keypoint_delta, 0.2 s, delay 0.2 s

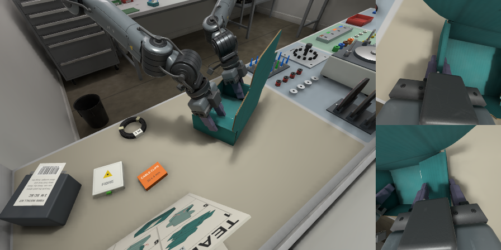R 71 425 394, 43 90 -5, -50 19 -84, 54. L 193 465 572, 40 88 -26, -55 0 -84, 13. Camera 496, -4 75 66, 100 5 0

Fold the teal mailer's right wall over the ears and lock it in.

R503521511488506450510487490 L500500500509500511495500490
